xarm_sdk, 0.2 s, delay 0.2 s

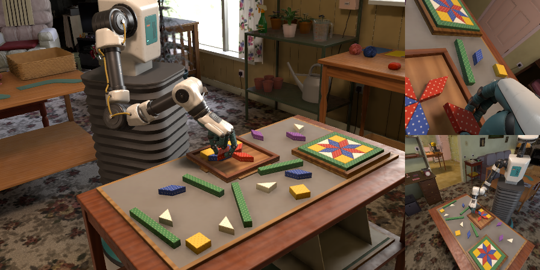R 499 -317 81, 0 0 -100, 100 6 0, 23, tips 15 28 124, 24 69 125, 6 63 124, -10 42 56, -22 42 51. Base. Camera 950 -1382 656, -40 82 -41, 91 42 -5
arm.set_servo_cartesian([499.0, -317.4, 81.3, 179.7, -0.1, 93.6])
arm.set_gripper_position(203)
arm.move_thumb(15.3, 28.0, 123.9)
arm.move_index(23.6, 69.0, 125.2)
arm.move_middle(6.0, 63.1, 124.1)
arm.move_ring(-10.4, 42.4, 56.0)
arm.move_little(-22.1, 42.1, 51.0)
base.move(0.0, 0.0, 0.0)

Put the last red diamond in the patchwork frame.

arm.set_servo_cartesian([496.1, -286.5, 69.0, 179.9, -0.1, 93.7])
arm.set_gripper_position(72)
arm.move_thumb(16.0, 36.7, 121.8)
arm.move_index(22.6, 61.3, 123.4)
arm.move_middle(6.0, 61.3, 123.6)
arm.move_ring(-10.6, 42.7, 55.8)
arm.move_little(-21.6, 41.7, 51.2)
